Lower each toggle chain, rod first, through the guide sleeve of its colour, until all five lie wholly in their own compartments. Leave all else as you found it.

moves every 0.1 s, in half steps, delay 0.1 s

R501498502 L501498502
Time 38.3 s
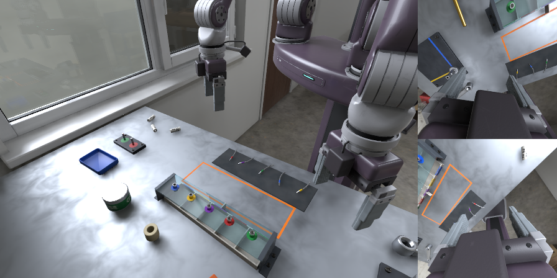C536 R504578405501600500475500597094e539471439 L559587319501600501475499597094e574466343

R501494502 L501494502
R501482502e500484500 L501482502e500484500
R501466502e500468500 L501464502e500468500
R501452502e502456501 L501450502e501454502
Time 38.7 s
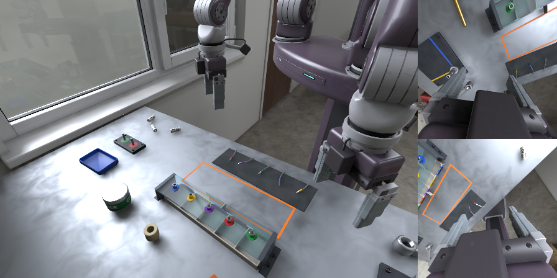C536 R504575405501600500475500597094e539470439 L559585319501600501475499597094e574465344

R501448502e501454502 L501448502e503452503
R501448502e501454502 L501450502e501454502
R501456502e500456500 L501456502e500458500
R501458502e500458500 L501456502e500458500
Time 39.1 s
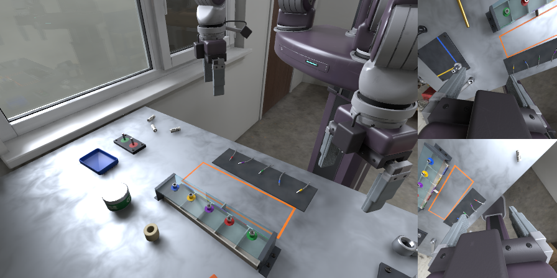C536 R504565405501600500475500597094e539460440 L559575319501600501475499597094e575455344

R501456502e500458500 L502456501e500458500
R501456502e500458500 L501456502e500458500
R501458502e500458500 L501456502e500458500
R501464502e497462497 L501464502e497462495
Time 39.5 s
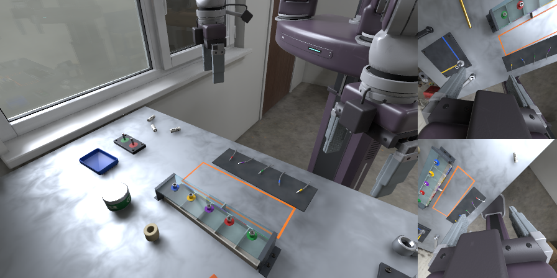C536 R504556405501600500475500597094e539451440 L559566319501600501475499597094e575447344

R501478502e495474497 L501478502e494476490
hold
hold
hold
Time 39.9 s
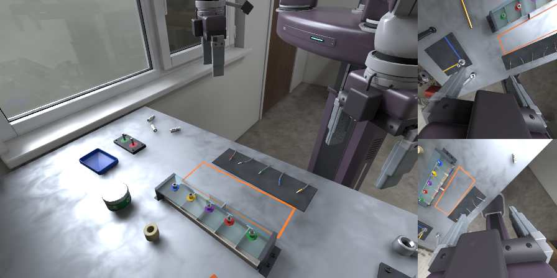C536 R504553405501600500475500597094e539446439 L559563319501600501475499597094e574441343

hold
R500498506 L503498505500498500460
R494498515500496500500 L505512518500490500460
R487498525500492500500 L509528536500480500468
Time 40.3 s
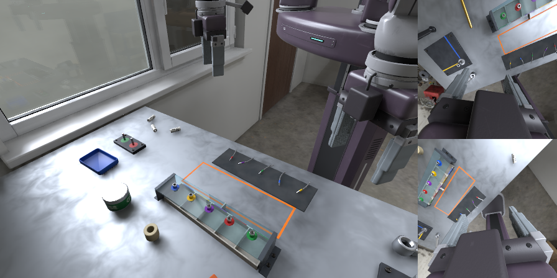C536 R503553405501600500474500597094e539446439 L559563319501600501474499597064e574441343

R480498536500492500500 L512546555500474500500
R475498545499490502500 L517560569500472500500
R475498547499490502500e494494513 L520572578500472500500e468552495
R473498547500490500500e493494511 L521576582499472502500e465564499
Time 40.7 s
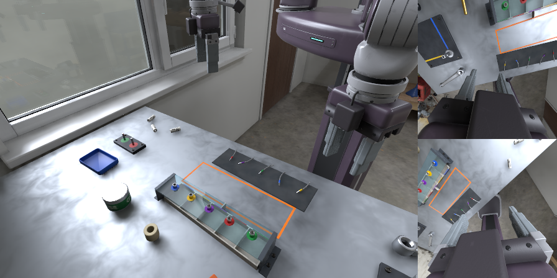C536 R499553413500600500468500595094e537445443 L562574331501600501457499590047e570447342

R473498547500490500500 L522576580498474499500
R472498548500488500500 L520578580498474499500
R472500548502490501500 L522580579500476500500
R472500548502490501500 L520582578501478502500
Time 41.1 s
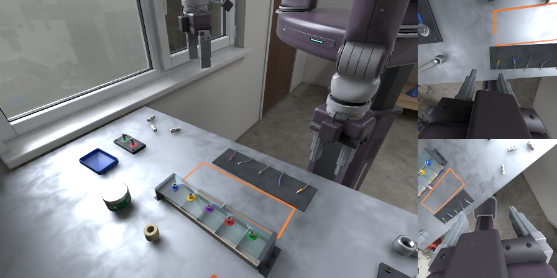C536 R493553422501600499460501592094e534444447 L566591347502600500440501580047e561462342

R475498547501490502500 L522584572501482502500
R475498547499490502500 L521582568499482502500
R473498547500490500500 L517570552499480502500
R473498547500490500500 L511552536499482502500
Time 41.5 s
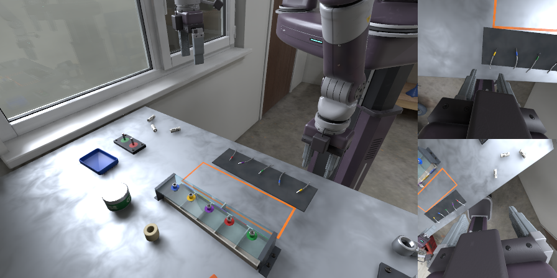C536 R487553431500600499454501589094e531445452 L570608361502600501429501571047e550483346

R477498539502490501500 L505530518500488500500
R483498531502492501500
R491498518 L502500501
R498498506499498502500 L502500501
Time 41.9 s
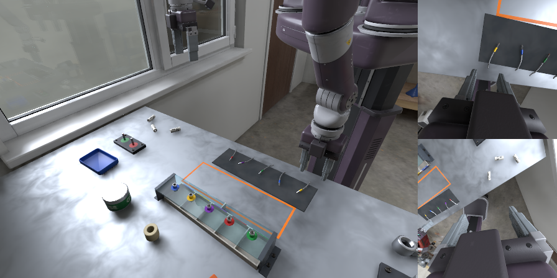C536 R482553439501600500448501586094e528445456 L571614365502600500424501565047e546493350

hold
hold
hold
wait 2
R503496503 L502498501
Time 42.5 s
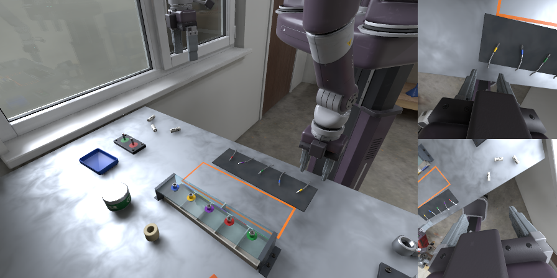C536 R482553439500600500448500585094e528445456 L571614365502600500424501565047e547493350

L504496501
hold
hold
hold
L499514502500500500472
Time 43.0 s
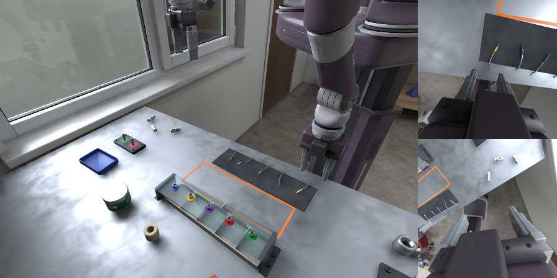C536 R482553439500600499448500585094e528445457 L571614365502600501424501565047e547493350

L498528499
L500530500
L500526500
L500520500
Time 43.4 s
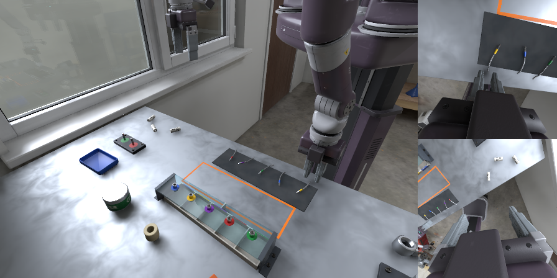C536 R482553439500600499448500585094e528445457 L571619364502600501424501565019e546497350

L500514500499502502500
L502506501
hold
hold
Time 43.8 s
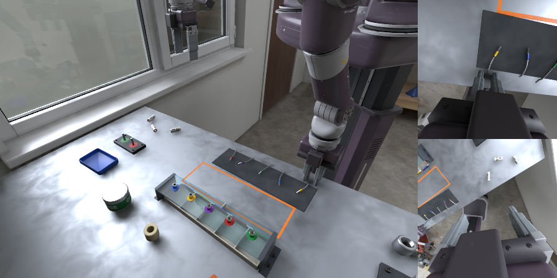C536 R482553439500600499448500585094e528445457 L570621364501600500425500566019e547500349

L501502498
L497500497501500498497
L497498497
hold
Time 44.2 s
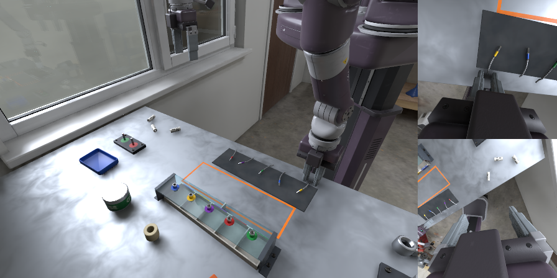C536 R482553439500600499448500585094e528445457 L570621364502600501425501566016e547500349

L501500498500500500497
hold
L502498501499500502497
hold
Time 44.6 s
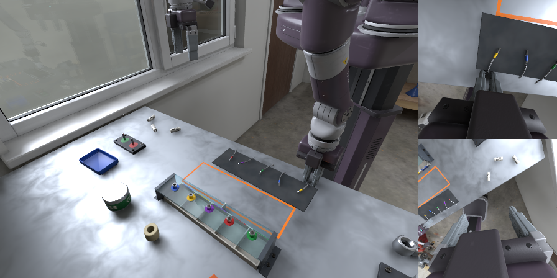C536 R482553439500600499448500585094e528445457 L570621364502600501425500566010e547500349

L502500501500498500497
hold
L502498501500500500497
hold
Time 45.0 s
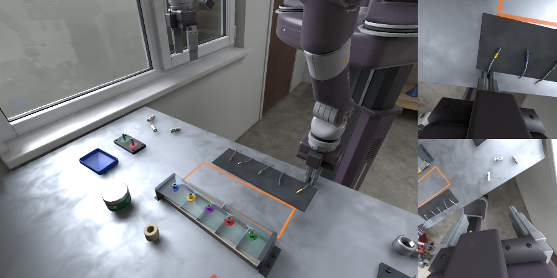C536 R482553439500600500448500585094e528445457 L570621364501600501424500565001e547500349

L502500501500500500506
hold
hold
L501498502
hold
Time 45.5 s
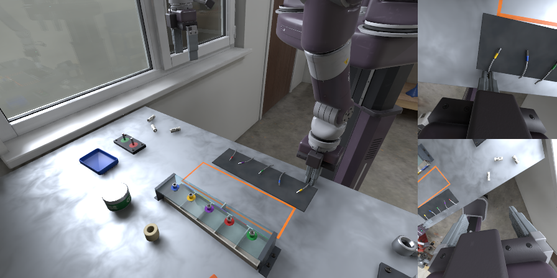C536 R482553439500600499448500585094e528445457 L570621363501600501424500566003e547500348

L502498501500500500497
L502500501
L502500501500500500506
hold
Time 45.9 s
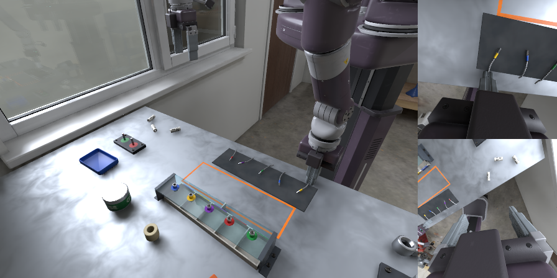C536 R482553439500600500448500585094e528445457 L570621364501600501424500566000e547500348

L500498500
L498484499497502503500
L492468498494504509500
L483450493491508512500
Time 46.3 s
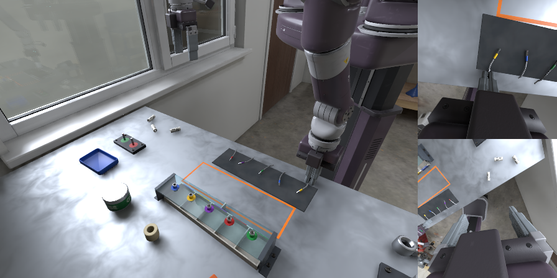C536 R482553439500600500448500585094e528445457 L570620363501600500425500566002e547499349

L470438490490512514500
L452434485490516516500
L434434482490520516500
L422440481490522516500
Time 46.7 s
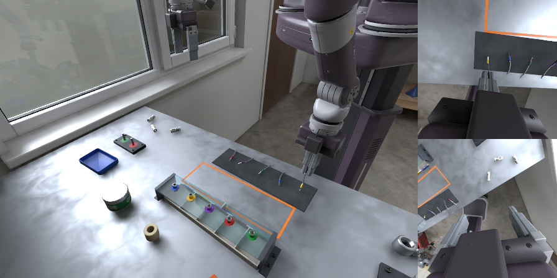C536 R482553439500600500448500585094e528445457 L563609361491599494430498572002e547487352

L415448479489520518500
L411458478489518518500
L406464479489518518500
L404468480489518518500
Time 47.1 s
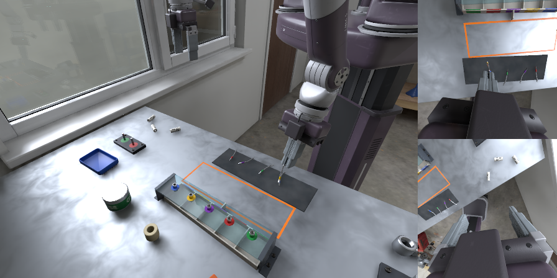C536 R482553439500600500448500585094e528445457 L546598356478597488442496581002e546474357

L402472480489516518500
L404478480489514518500
L402482480491514518500
L400486479490514520500
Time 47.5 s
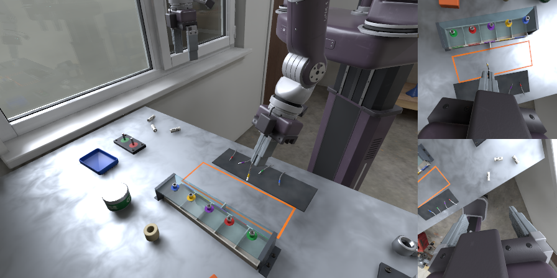C536 R482553439500600500448500585094e528445457 L526593352465592484452497588002e545470361

L402490480488512520500
L410494482489510518500
L422496483491508516500
L435500487492508514500
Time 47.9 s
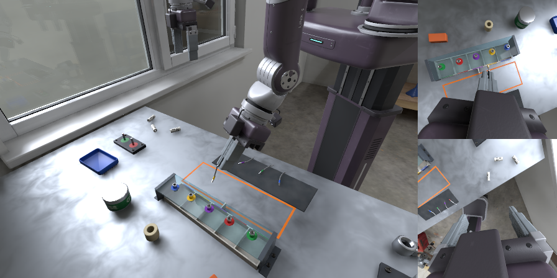C536 R482553439500600500448500585094e528445457 L505591347452586481460498592002e541473362

L447502488492508514500
L461502491492506512500
L473502493493504511500
L486500496496502507500
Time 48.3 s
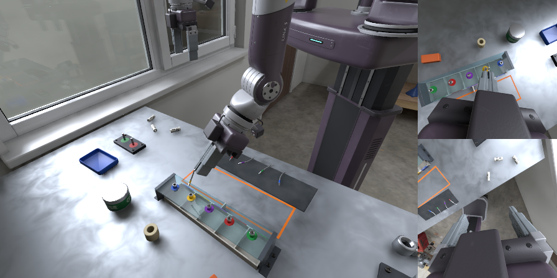C536 R482553439500600499448500585094e528445457 L493592345443580479465499594002e539477362

hold
L502498501
hold
hold
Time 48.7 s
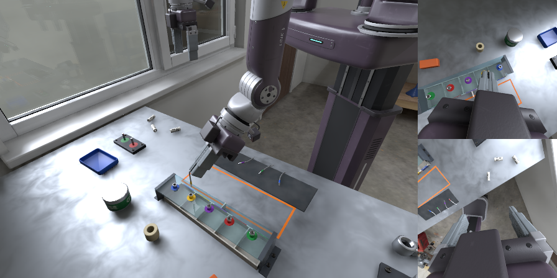C536 R482553439500600499448500585094e528445457 L491592344441578479466500594002e538479361

hold
hold
hold
hold
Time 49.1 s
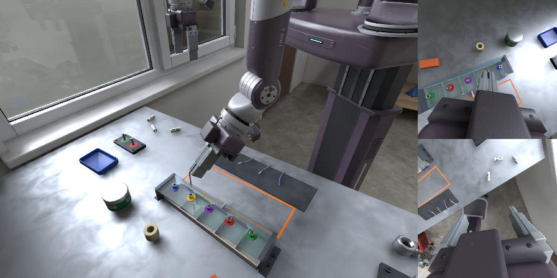C536 R482553439500600500448500585094e528445457 L491592344441578479466500594002e538479361

hold
hold
hold
hold
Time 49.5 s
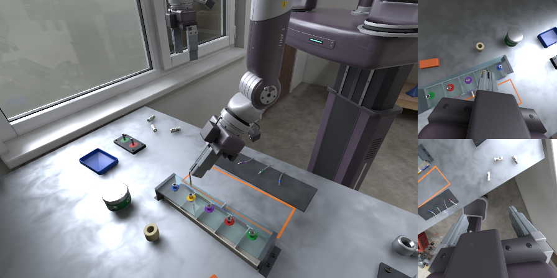C536 R482553439500600500448500585094e528445457 L491592344441578479466500594002e538479361

hold
hold
hold
hold
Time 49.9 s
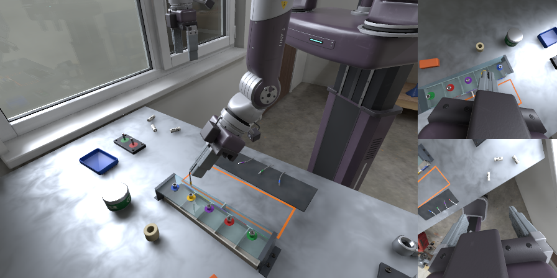C536 R482553439500600500448500585094e528445457 L491592344441578479466500594002e538479361

hold
hold
hold
hold
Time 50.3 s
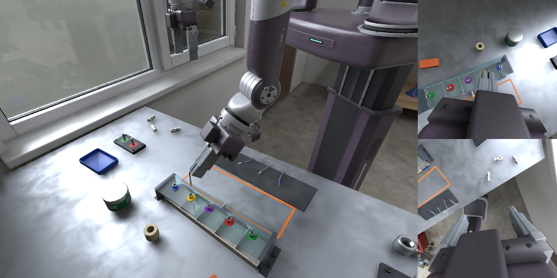C536 R482553439500600500448500585094e528445457 L491592344441578479466500594002e538479361

hold
hold
hold
hold
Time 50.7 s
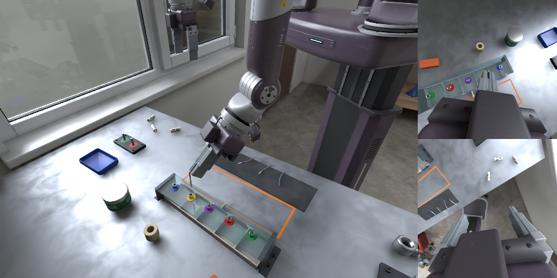C536 R482553439500600500448500585094e528445457 L491592344441578479466500594002e538479361

hold
hold
hold
hold
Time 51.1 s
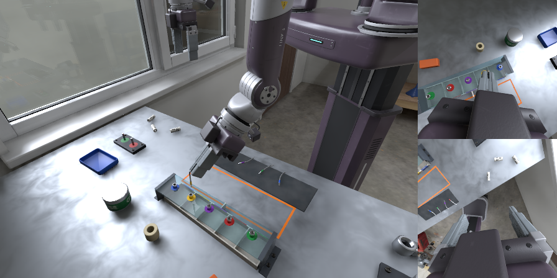C536 R482553439500600500448500585094e528445457 L491592344441578479466500594002e538479361

hold
hold
hold
hold
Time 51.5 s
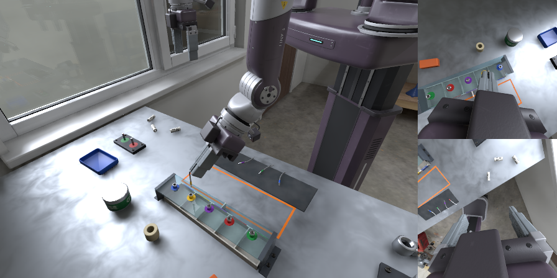C536 R482553439500600500448500585094e528445457 L491592344441578479466500594002e538479361

hold
L500504500
L499508498
L497512495
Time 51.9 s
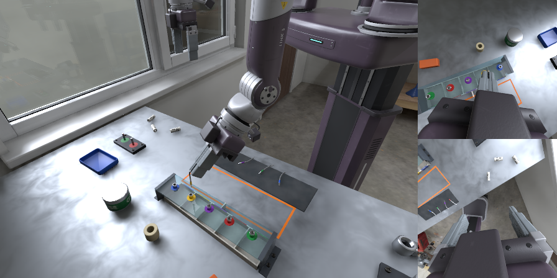C536 R482553439500600499448500585094e528445457 L491593344441578479466500594002e538480361

L499512496500498500500
L501512498
L502514501
L502514501
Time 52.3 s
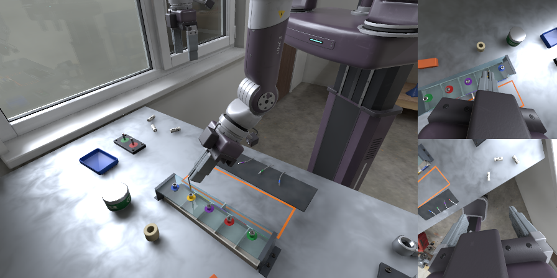C536 R482553439500600500448500585094e528445457 L490595343441578478465500594002e537482361

L502516501
L502524501
L502534501
L502538501
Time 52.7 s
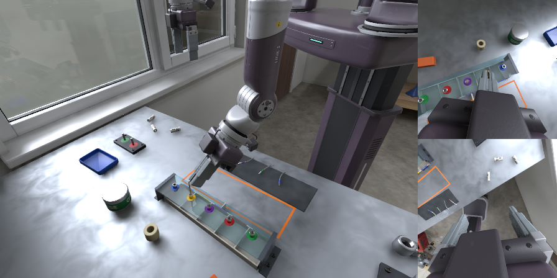C536 R482553439500600499448500585094e528445457 L490600343441578478465500594002e536486360

L502534501
L504520501
L503506503
hold
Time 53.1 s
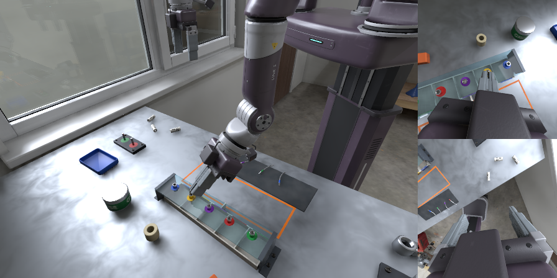C536 R482553439500600500448500585094e528445457 L490607343441578478465500594002e535493360

hold
L502498501
hold
hold
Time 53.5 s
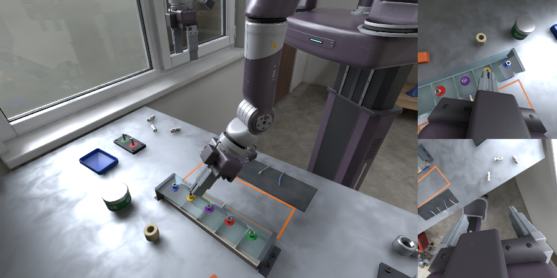C536 R482553439500600499448500585094e528445457 L490607343441578478465500594002e535493360

hold
hold
hold
hold
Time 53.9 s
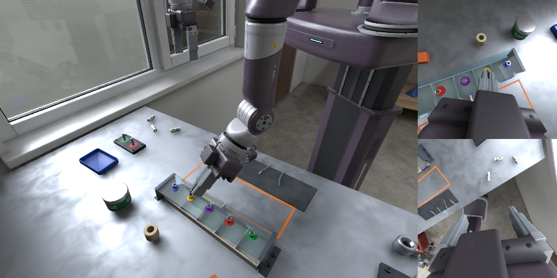C536 R482553439500600500448500585094e528445457 L490607343441578478465500594002e535493360

hold
hold
hold
hold
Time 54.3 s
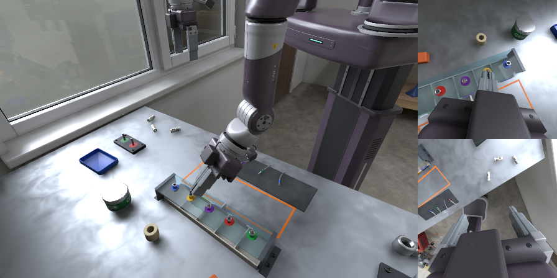C536 R482553439500600500448500585094e528445457 L490607343441578478465500594002e535493360

hold
hold
hold
hold
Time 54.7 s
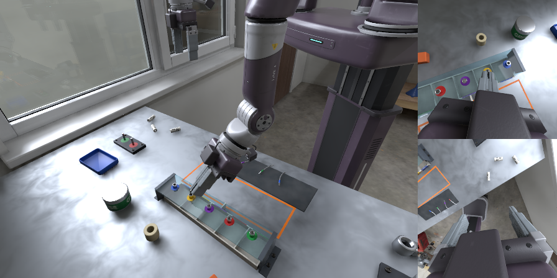C536 R482553439500600500448500585094e528445457 L490607343441578478465500594002e535493360

hold
hold
hold
hold
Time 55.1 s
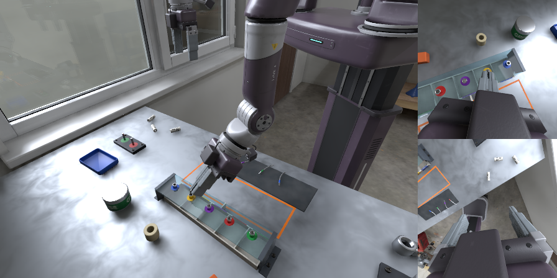C536 R482553439500600500448500585094e528445457 L490607343441578478465500594002e535493360

hold
hold
hold
hold
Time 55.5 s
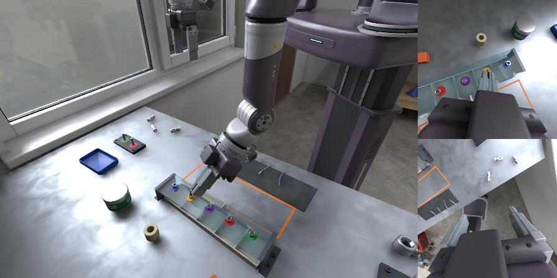C536 R482553439500600500448500585094e528445457 L490607343441578478465500594002e535493360

hold
hold
hold
hold
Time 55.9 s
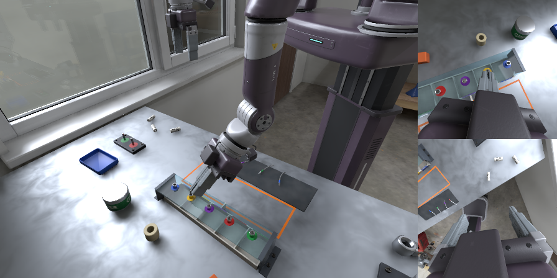C536 R482553439500600500448500585094e528445457 L490607343441578478465500594002e535493360

hold
hold
hold
hold
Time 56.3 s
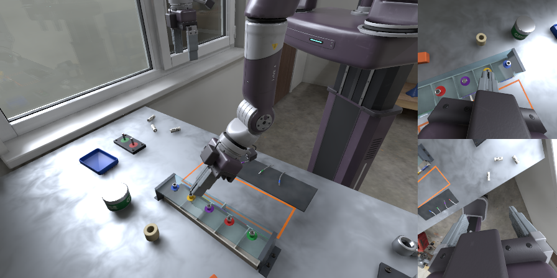C536 R482553439500600500448500585094e528445457 L490607343441578478465500594002e535493360

hold
hold
hold
hold
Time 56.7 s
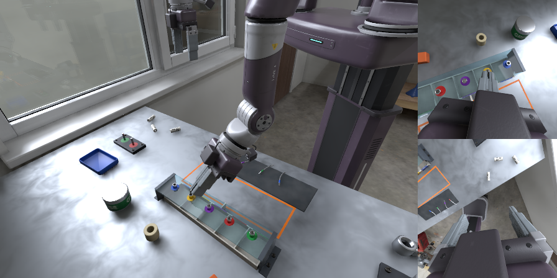C536 R482553439500600500448500585094e528445457 L490607343441578478465500594002e535493360

hold
hold
hold
hold
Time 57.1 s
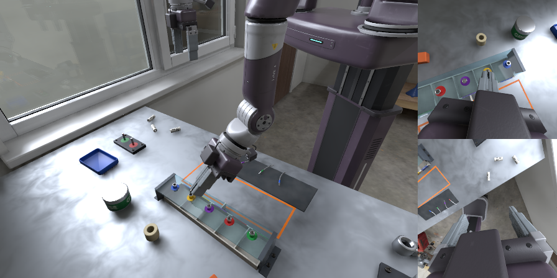C536 R482553439500600500448500585094e528445457 L490607343441578478465500594002e535493360

hold
hold
hold
hold
